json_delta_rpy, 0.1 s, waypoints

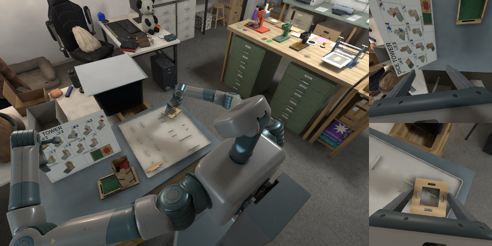R 799 -220 40, 34 11 -94, 26 -97 -2, 111. L 667 583 298, 40 14 -90, -91 6 -40, 102. Base. Camera -95 356 1087, 52 -42 -75, -61 -79 2

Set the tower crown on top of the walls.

{"right": {"position": {"x": -11.1, "y": 18.9, "z": 44.3}, "rotation": {"roll": -0.4, "pitch": -0.6, "yaw": -0.3}, "grip": 0.79}, "left": {"position": {"x": -0.5, "y": 0.7, "z": -0.4}, "rotation": {"roll": -0.6, "pitch": 0.5, "yaw": -0.5}}}
